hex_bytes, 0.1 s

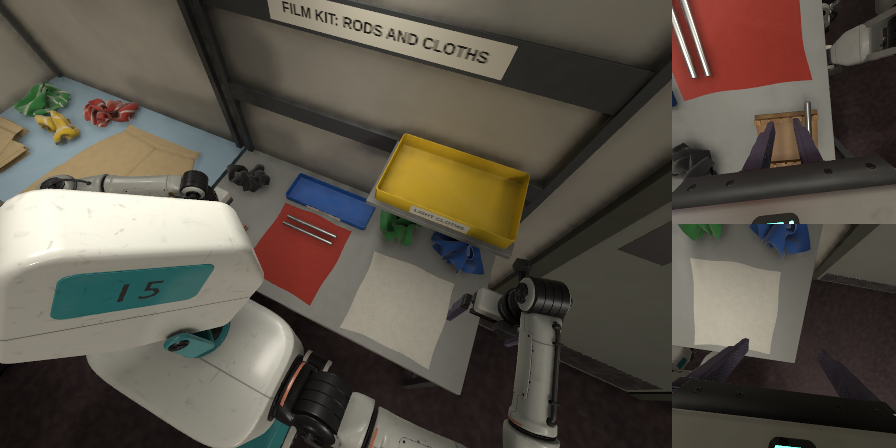R 338 760 144, 0 100 0, 90 0 -43, 128. L -371 892 478, 0 100 0, -47 0 -88, 34. Base. Camera 973, -1 87 49, 100 1 0

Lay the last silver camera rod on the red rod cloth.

80080080080080080000073288E8297FA81081ABC3800800800
